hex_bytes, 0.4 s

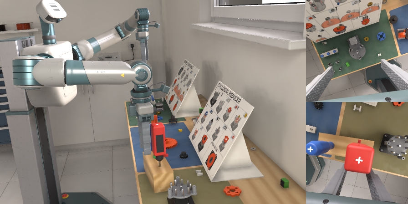R -56 456 1034, 0 100 0, 22 0 -98, 51. L -64 294 1928, 0 100 0, -8 0 -100, 128. Base. Camera 606, -2 28 96, 100 6 0

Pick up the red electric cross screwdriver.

80F7E37F88008008009AF800800800800800800000800800800
